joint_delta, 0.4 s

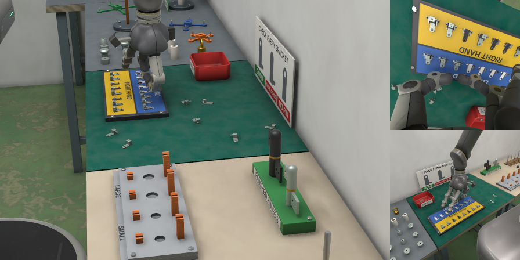R joints 29 39 29 119 -38 35 -95, 513 -9 824, -2 7 -100, -29 95 7, 9, tips 0 -17 158, 30 125 157, 0 15 160, -30 119 162. Torso joints 758. Camera 521 -1571 1446, 6 90 -43, 100 -8 -2

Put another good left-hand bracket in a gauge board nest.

R519602522326462620316501t500500500i500499500m500500500r500506495
